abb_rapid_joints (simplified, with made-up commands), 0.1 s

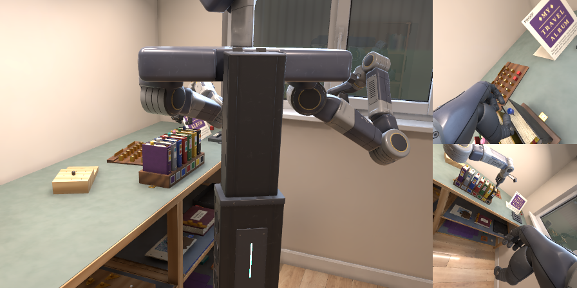R joints 99 63 -42 107 99 -105 -37, 324 -416 290, 14 0 -99, 78 62 11, 50, tips 15 14 124, 21 79 125, 4 79 125, -13 80 122, -27 82 109. L joints -38 75 58 47 -81 -73 43, 684 114 174, 0 0 -100, -72 -69 0, 11, tips 17 -28 107, 17 -66 108, 6 -43 74, -10 -40 66, -21 -39 60. Torso joints 631. Base. Camera -1059 224 590, 95 -14 -28, -14 -99 2
T_ROB_R: MoveAbsJ [98.9,62.8,-42.1,106.8,99.1,-104.7,-36.7], v10, fine, tool0;
T_ROB_R: g_MoveTo 49.8;
T_ROB_R: Set_thumb [14.5,14.4,124.0];
T_ROB_R: Set_index [20.9,78.9,125.3];
T_ROB_R: Set_middle [4.3,79.5,125.0];
T_ROB_R: Set_ring [-12.7,80.3,121.5];
T_ROB_R: Set_little [-27.2,82.0,109.2];
T_ROB_L: MoveAbsJ [-37.6,74.8,58.3,47.4,-81.4,-73.1,42.9], v10, fine, tool0;
T_ROB_L: g_MoveTo 11.4;
T_ROB_L: Set_thumb [17.1,-28.1,106.6];
T_ROB_L: Set_index [17.3,-65.6,108.2];
T_ROB_L: Set_middle [6.5,-43.4,74.2];
T_ROB_L: Set_ring [-9.7,-40.2,66.2];
T_ROB_L: Set_little [-21.4,-39.2,60.1];
Set_torso [631.2];
Set_base [0.0,0.0,0.0];

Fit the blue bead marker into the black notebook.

T_ROB_R: MoveAbsJ [99.0,62.6,-42.2,106.9,99.0,-104.6,-36.8], v10, fine, tool0;
T_ROB_R: g_MoveTo 49.9;
T_ROB_R: Set_thumb [14.7,14.1,124.0];
T_ROB_R: Set_index [20.8,79.6,125.0];
T_ROB_R: Set_middle [4.3,79.4,124.8];
T_ROB_R: Set_ring [-12.8,80.2,121.5];
T_ROB_R: Set_little [-27.3,82.4,108.8];
T_ROB_L: MoveAbsJ [-37.8,74.6,59.6,46.9,-82.4,-72.1,43.4], v60, fine, tool0;
T_ROB_L: g_MoveTo 11.5;
T_ROB_L: Set_thumb [17.2,-28.0,106.6];
T_ROB_L: Set_index [16.9,-65.7,108.2];
T_ROB_L: Set_middle [6.4,-43.4,74.3];
T_ROB_L: Set_ring [-9.7,-40.2,65.4];
T_ROB_L: Set_little [-21.3,-39.3,60.2];
Set_torso [632.2];
Set_base [0.1,0.1,0.0];
